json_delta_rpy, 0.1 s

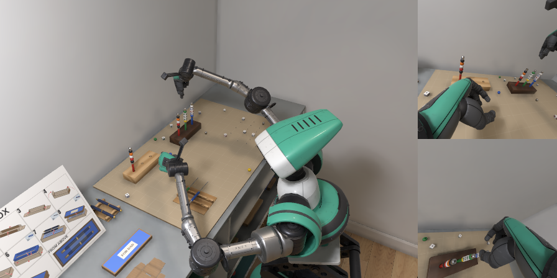R 680 -400 254, 0 -11 -99, 60 -79 9, 12, tips 15 28 124, 15 66 126, 6 43 74, -10 40 66, -21 39 60. L 588 -65 137, -14 -79 -60, -98 18 0, 11, tips 15 -29 124, 16 -66 125, 6 -43 74, -10 -40 66, -22 -39 59. Base. Camera 158 1045 1092, 21 -78 -58, -97 -26 1

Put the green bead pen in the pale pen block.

{"left": {"position": {"x": -2.6, "y": 2.2, "z": -2.2}, "rotation": {"roll": 3.9, "pitch": -1.1, "yaw": -0.4}}, "base": {"forward": 0.1, "left": 0.3, "turn_left": 0.0}}
